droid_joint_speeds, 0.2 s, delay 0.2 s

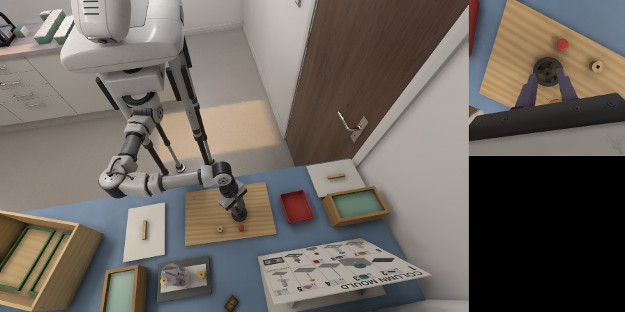R joints 17 94 -88 107 -100 80 55, 681 328 80, 24 17 -95, 60 -80 0, 34. Torso joints 662. Base. Camera 984 314 932, -55 3 -83, 15 99 -5

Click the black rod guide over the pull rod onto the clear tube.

[-0.01, -0.10, -0.14, -0.01, -0.14, -0.10, 0.03, 0.69, 0.000, 0.000, 0.000, 0.00]
